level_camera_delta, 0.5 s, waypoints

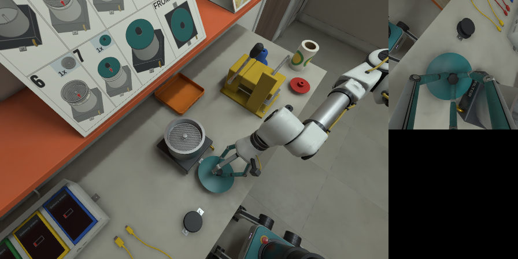R 125 672 168, -42 88 -20, -77 -23 59, 25, tips 0 -19 199, 16 9 199, -17 10 199. Camera 725, 4 89 45, 100 -5 0

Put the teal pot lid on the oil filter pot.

R486376511500507500485t500508498i491494497m511493496
